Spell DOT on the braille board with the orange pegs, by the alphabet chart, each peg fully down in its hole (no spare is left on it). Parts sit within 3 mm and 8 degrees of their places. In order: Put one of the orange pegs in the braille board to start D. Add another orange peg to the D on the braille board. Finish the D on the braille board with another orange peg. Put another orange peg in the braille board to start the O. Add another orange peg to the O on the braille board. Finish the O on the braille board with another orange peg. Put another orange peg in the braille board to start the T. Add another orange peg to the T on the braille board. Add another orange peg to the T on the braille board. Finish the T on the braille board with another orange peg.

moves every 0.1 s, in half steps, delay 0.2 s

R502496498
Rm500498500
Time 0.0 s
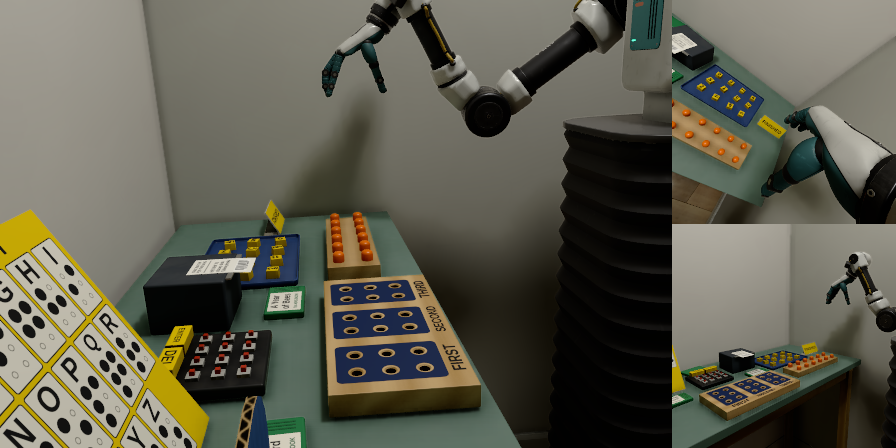C516 R510510555500600500400500496096t515488623i521606624m504606625r487607622l472604602e580525548

Ri498500500m500481499r500489501l500498501
Ri496500500m500456485r500458494l502476507
Ri495500500m502446462r502437467l506446496
Rm502461457r503451448l507440468
Ri498500500m502484470l505463455
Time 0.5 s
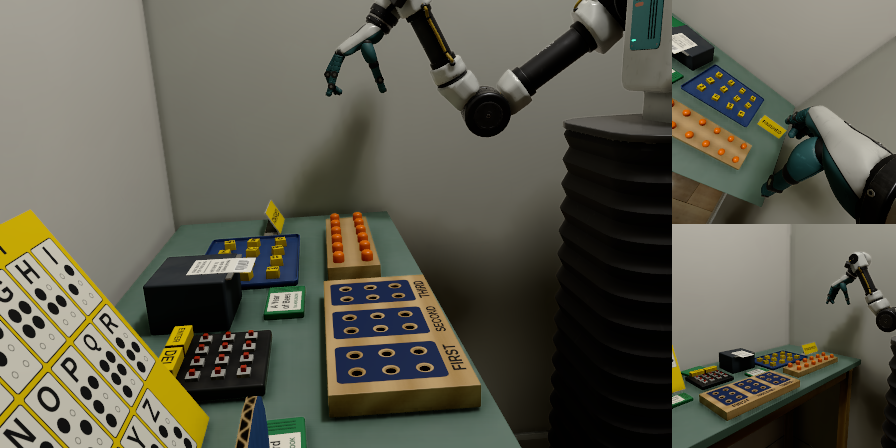C516 R510510555500600500400500496085t515488623i518605624m504571616r487575619l473588608e580525548

Rl501490466
Rm500499494
Rm500500496r500500498l500502495
Rm500500497r500501496l501501497 B500502504
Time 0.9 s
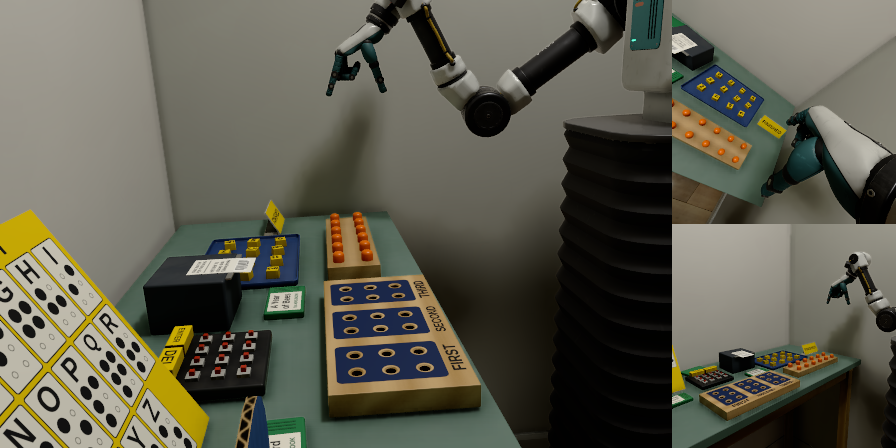C516 R510510555500600500400500496072t515488623i515605624m506544578r490539571l478538564e580525548

Rr500501496 B501508515
Rr500500498l500500499 B502516530
Rr500500499 B503524545
B503531557
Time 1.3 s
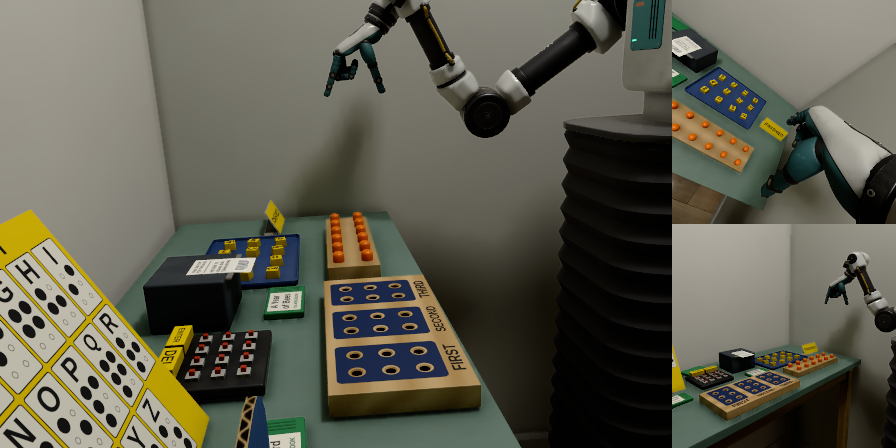C516 R509510550500600499400500494072t515488623i515606624m506544574r490540567l479539560e579525546

B503537567
B503540572
B503541576
B503540575
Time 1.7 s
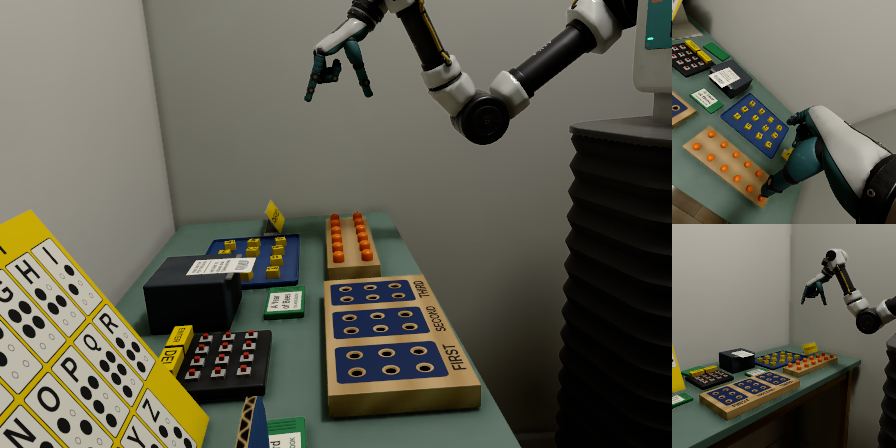C516 R500510511500600500403500477072t515488623i515606624m506544574r490540566l479539560e570525521

B503537569
B503533562
B503528552
B502521539
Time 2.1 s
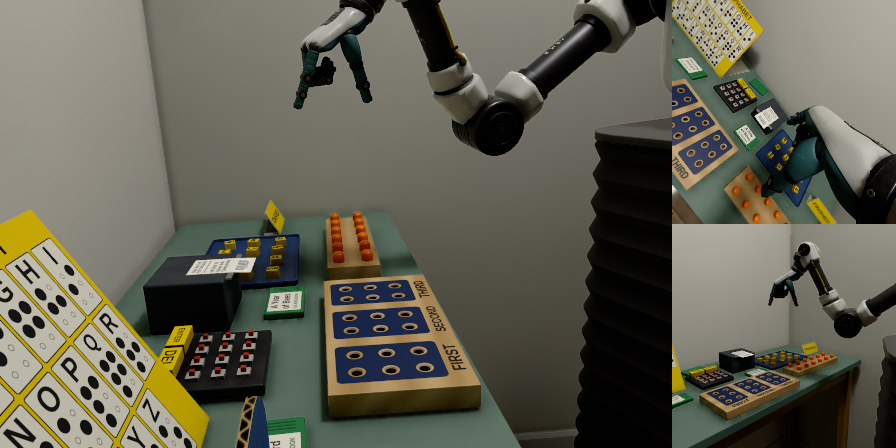C516 R498510463500600500410500457072t515488623i515606624m506544574r490540566l479539560e565525489

B501512523
hold
hold
hold
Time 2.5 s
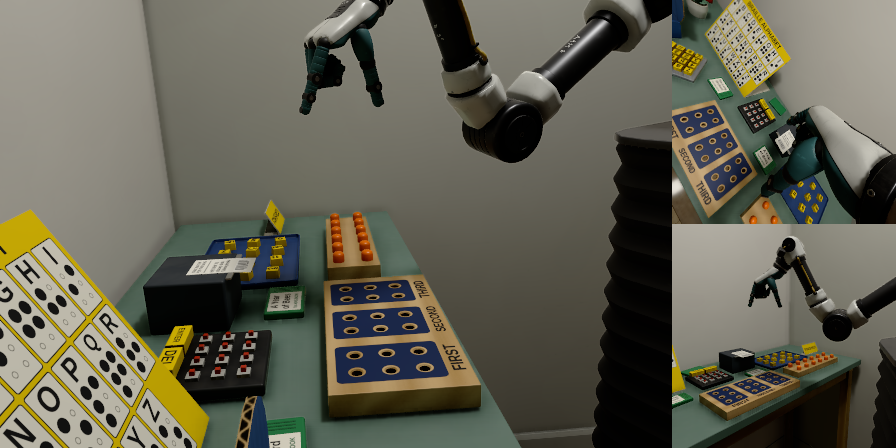C516 R502510440500600500414500448072t515488623i515606624m506544574r490540566l479539560e565525470

hold
hold
hold
hold
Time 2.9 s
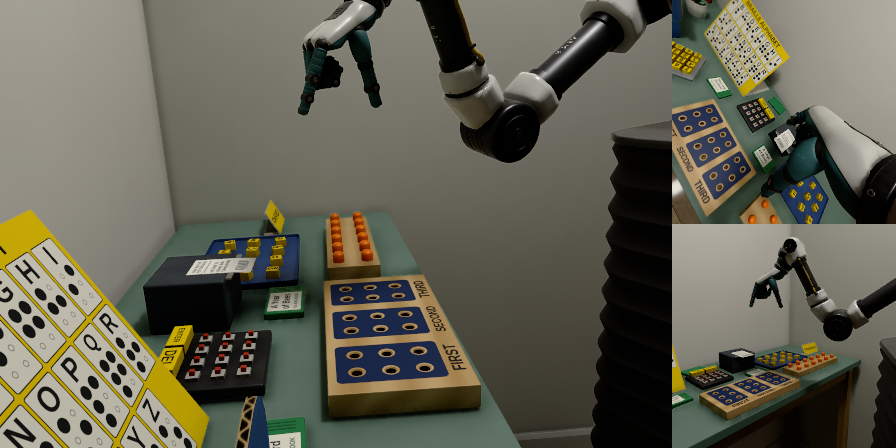C516 R501510442500600499414500448072t515488623i515606624m506544574r490540566l479539560e565525470

hold
hold
hold
R498500502500498500500t500502501i500498501
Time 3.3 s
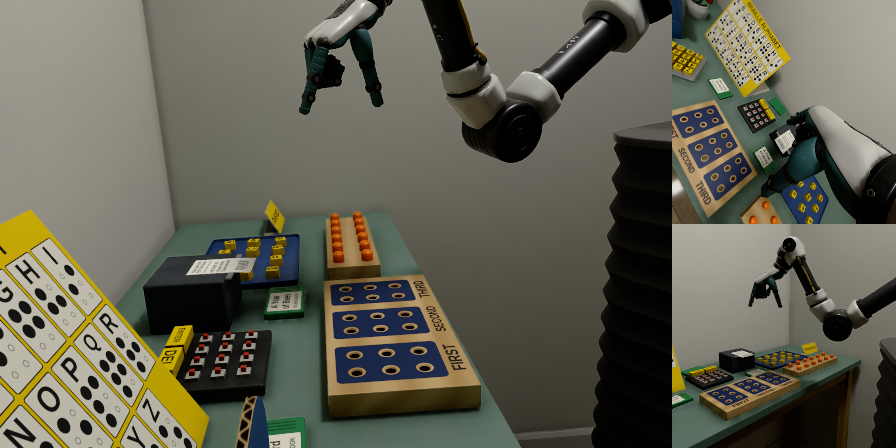C516 R501510441500600500414500448072t515488623i515606624m506544574r490540566l479539560e565525469

R493506507500494500500t500512501i500489501
R481516516500490500500t500512501i500488501
R474528526500488500500t500513501i500488498
R471546541500484500500i500488488
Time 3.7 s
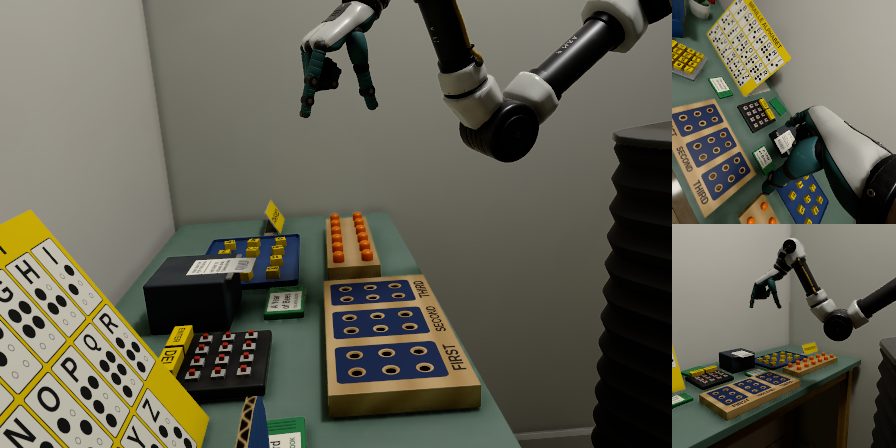C516 R500511443500600500416500446062t515494624i515597626m506544574r490540566l479539560e565525471

R476560550500480502500t500503497i501486483
R493574555500478502500t500506492i501489486
R509582555500478500500t500510485i501490494
R525586556500478500500t501510485i501491499
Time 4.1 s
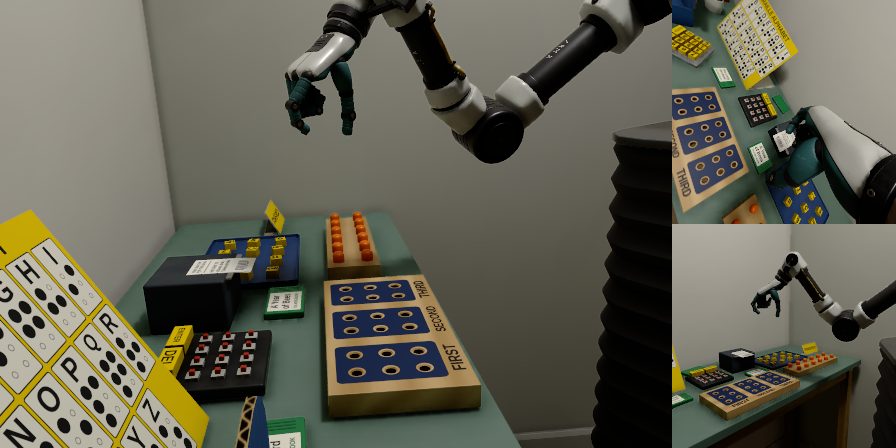C516 R494522451500600500423500436041t515505624i516579611m506544574r490540566l479539560e564527486

R533586555498478500500t501510490i501495500
R537584553498478500500t501510496i500497500
R537584553500478500500t500506499
R534580549500478500500t500502499i501494498m500500499r500500499l500500499
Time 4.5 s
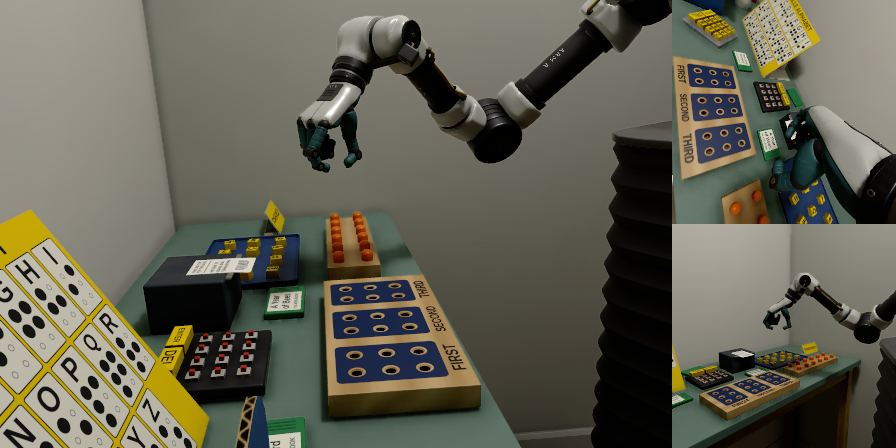C516 R498540463500600500434500425023t517518608i517570608m506544574r490540566l479539560e572531511

R532574545500478500500t500499499i500499500m501500500r499500500l501500500
R527560538500482500500t500500499i500499500m501500500r499500500
R525548530500484500500t501508498i501495498m500500498r500500498l500500498
R518532519500488500500t501503500i500502500m499500500r501500500l500499500
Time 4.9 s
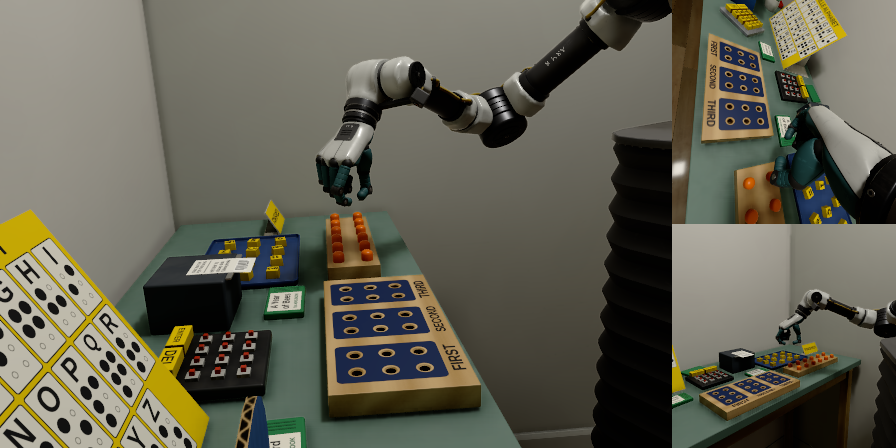C516 R505556473500600500446500416018t517522606i517567607m507544574r490540566l479539560e582527532

R513520511500492500500l500500501
Rr500500501l500500501
hold
hold
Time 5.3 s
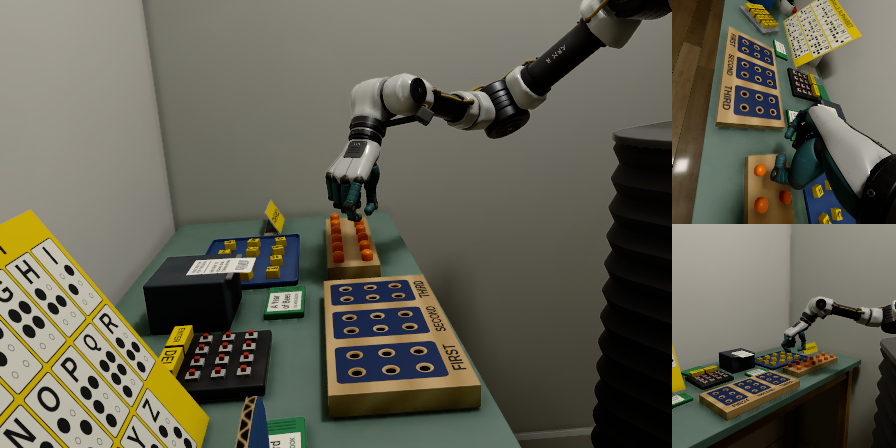C516 R508563477500600500452500412015t518526606i517568607m506544574r491540566l479539560e585523539

hold
hold
R502496496
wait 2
R502496498
hold
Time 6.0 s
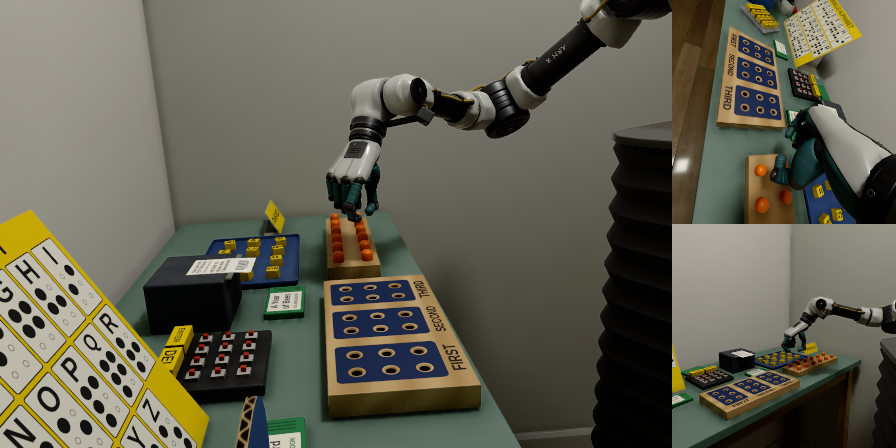C516 R508563476500600500452500412016t518525606i517569607m506544574r490540566l478539560e586523539

hold
R502504504
R505512510
R506528520
R506542528
R507552530
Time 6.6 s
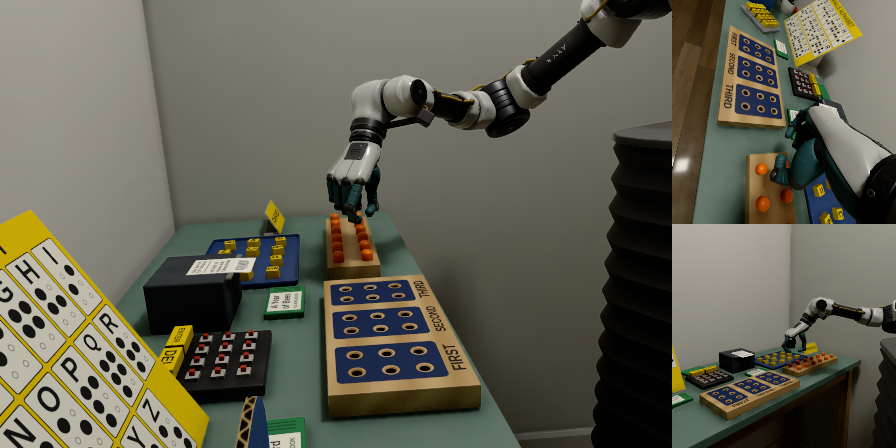C516 R508564477500600500452500412016t518525606i517569607m506544574r490540566l478539560e586523540

R506554524
R505542514
R502526504
R502510498
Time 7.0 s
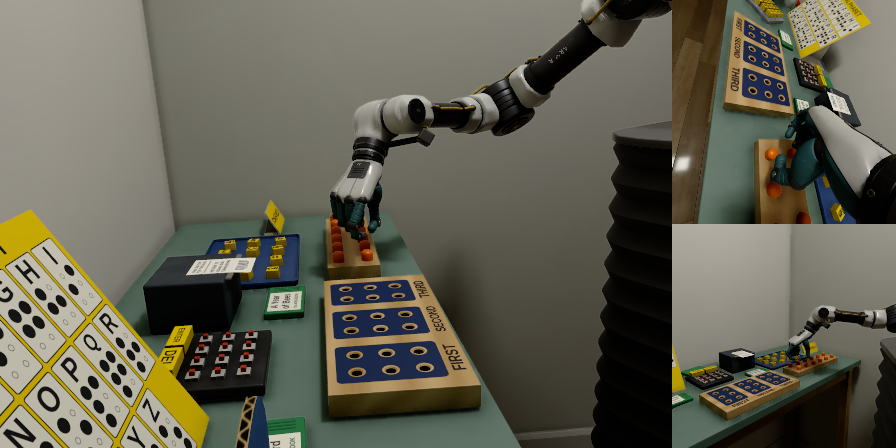C516 R509574483500600500452500412016t518525606i517569607m506544574r490540566l478539560e589523542

R502502498
hold
hold
hold
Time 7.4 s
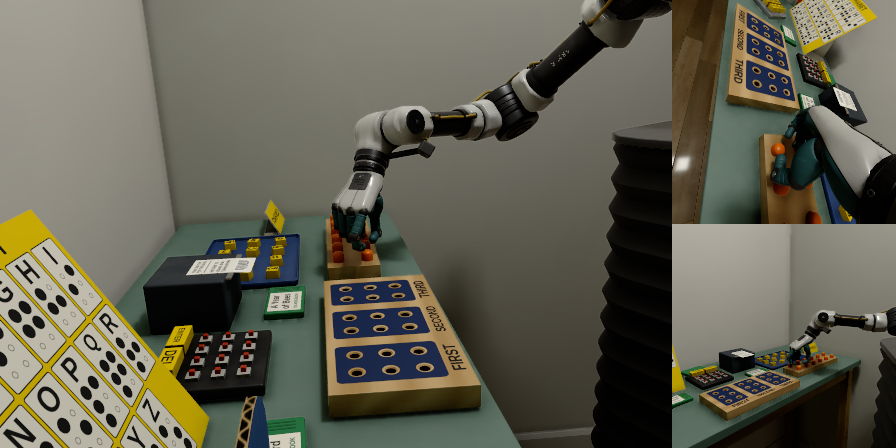C516 R509578484500600500452500412016t518525606i517569607m506544574r490540566l478539560e590525541

R500506498
R500516498
R500524498
R500522498
R500516498
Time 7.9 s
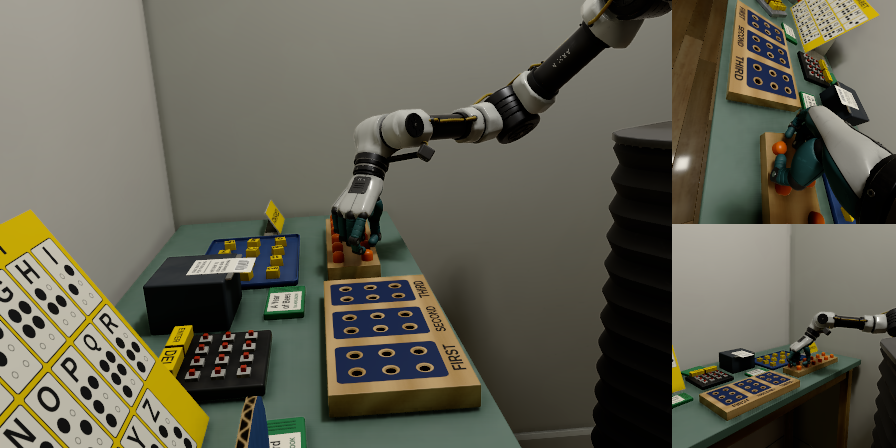C516 R509580484500600500452500412016t518525606i517569607m506544574r490540566l478539560e591526540

R502508498
R502502500
hold
hold
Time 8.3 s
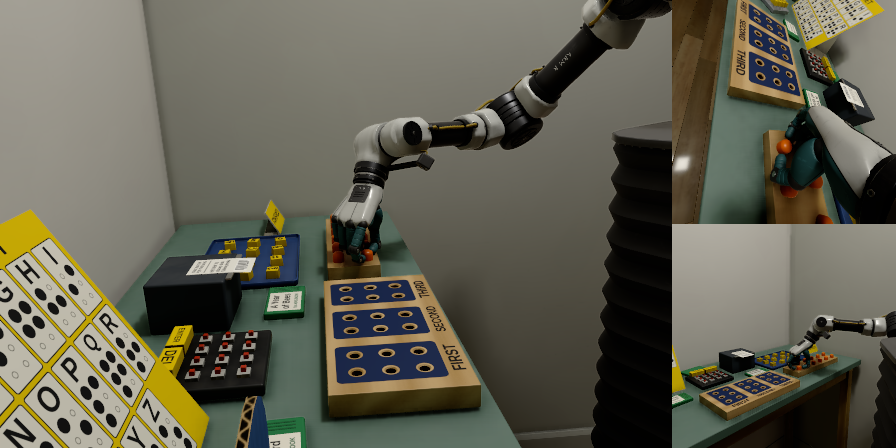C516 R509583484500600500452500412016t518525606i517569607m506544574r490540566l478539560e591529538

hold
Rt500505500i500495500
hold
Ri500495500
Rt500502500i501496500
hold
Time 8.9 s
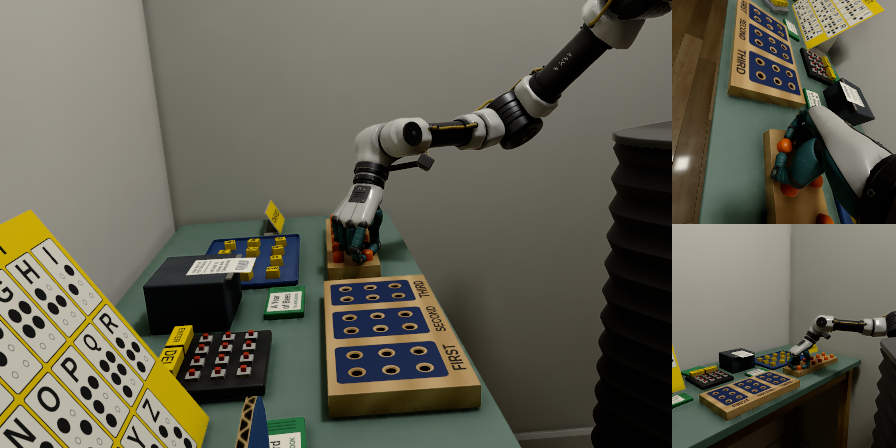C516 R509584484500600500452500412011t518529606i517565608m506544574r490540566l478539560e592529538

Rt500498499i500499499
Rt500501498i500497498m500500497r500500498l501500498
Rr500500497
R502494498t500503499i500497499m500500497r500500497l501500497
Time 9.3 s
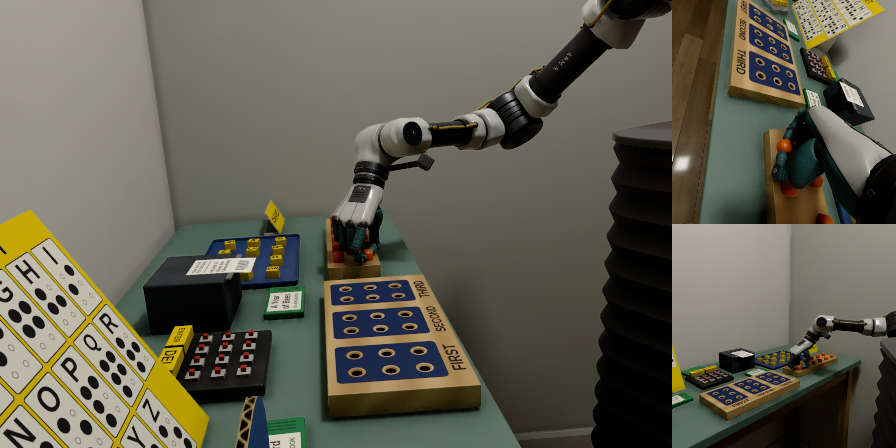C516 R509584484500600500452500412009t517529606i518563608m506544574r490540566l478539560e592529538

R502488498t500503500i500497500m500500497r500500497
R502474498i501496499m500500497r500500497l500500497
R502458498m500500497r500500497
R499446488t501503499i501495498m500500497r500500497l500501498
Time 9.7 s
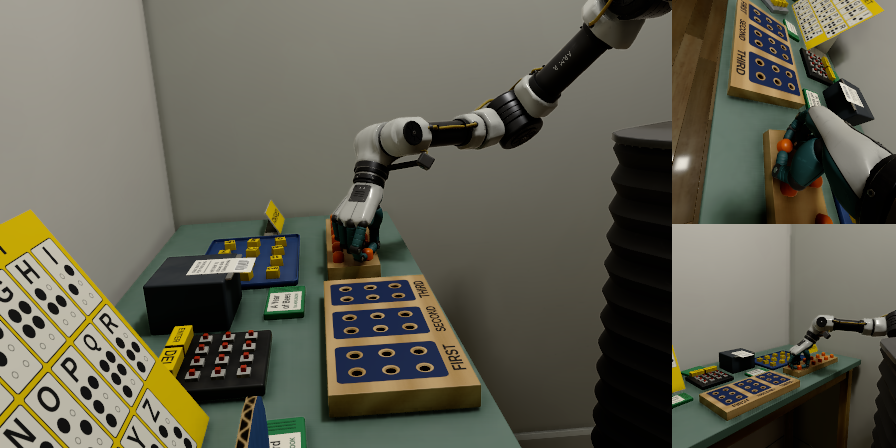C516 R509583484500600500452500412008t517530606i518562608m506544570r490540562l479539557e591529538

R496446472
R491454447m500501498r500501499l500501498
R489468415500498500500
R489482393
